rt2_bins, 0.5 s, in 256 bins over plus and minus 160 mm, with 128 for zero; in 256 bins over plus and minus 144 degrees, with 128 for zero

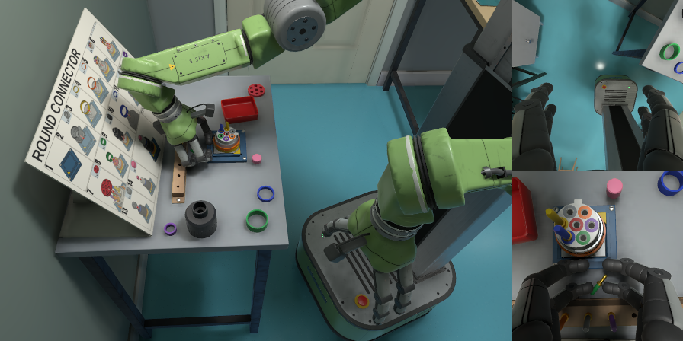R 522 -231 6, -38 14 -91, 34 94 0, 16, tips 18 -18 130, 18 14 130, -18 14 130, -18 -14 130. L 404 201 176, 0 0 -100, 0 -100 0, 126, tips 18 74 147, 18 -74 147, -18 -74 147, -18 74 147. Base. Camera 667 343 749, -26 -52 -81, -92 40 4

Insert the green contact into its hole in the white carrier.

0 128 128 128 128 128 128 255 128 133 128 128 123 128 128 128 128 128 128 128 128 128 128 128 128 128 0 128 128 128 128 128 128 128 128 128 128 128 128 128 128 128
